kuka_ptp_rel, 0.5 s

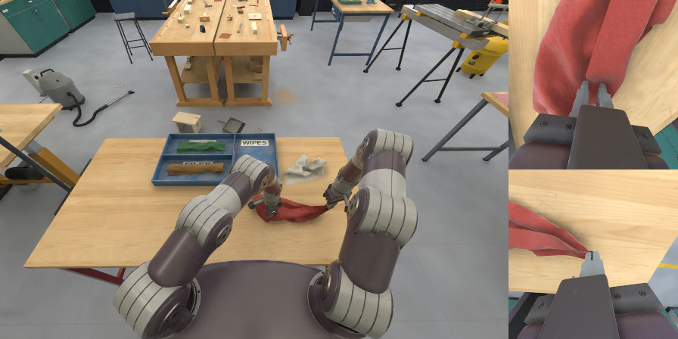R joints 22 53 18 90 0 18 -40, 440 -341 885, 1 0 -100, 31 -95 0, 2. L joints -35 74 8 73 1 24 -47, 436 -73 816, -1 -1 -100, -99 -16 1, 19. Torso joints 821. Base. Head 0 52. Camera 18 -2 1690, 61 0 -79, 0 -100 0

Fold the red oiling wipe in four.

R: GRIP(0.0)
L: PTP_REL {A1 0.38, A2 0.53, A3 -0.36, A4 -0.93, A5 -0.04, A6 0.76, A7 -0.35}
L: GRIP(19.1)
